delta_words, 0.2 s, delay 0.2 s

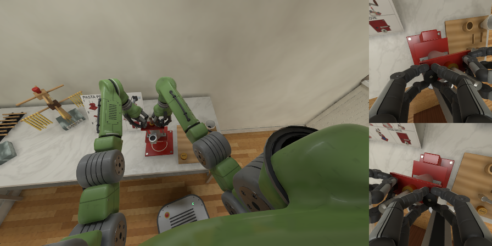R -133 568 420, -24 97 -2, 92 23 31, 2, tips 19 -10 146, 18 9 145, -18 9 145, -18 -10 146. L -236 567 411, 24 97 2, 96 -24 -13, 3, tips 20 8 145, 18 -11 145, -18 -8 145, -18 12 145. Base. Camera 843, 0 81 59, 100 0 0

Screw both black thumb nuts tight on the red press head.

R left 1 up 18 ccw 2 tipleft 5 open 3t500499500i500501500m500502500r500499500 L right 1 up 17 away 1 ccw 2 tipright 5 open 16t499511501i500492501m500490502r500507501 B500500500
